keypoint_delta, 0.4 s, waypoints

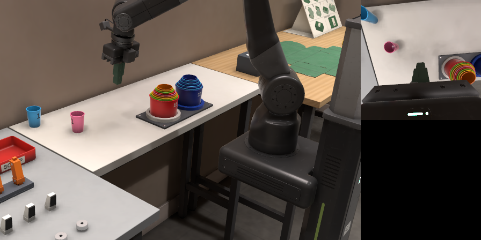R -161 523 1383, -12 99 10, 62 -1 78, 0. Base. Camera 1478, 3 42 91, 100 -6 0

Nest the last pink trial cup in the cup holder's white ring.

R405536451496500496502500504 B500500500
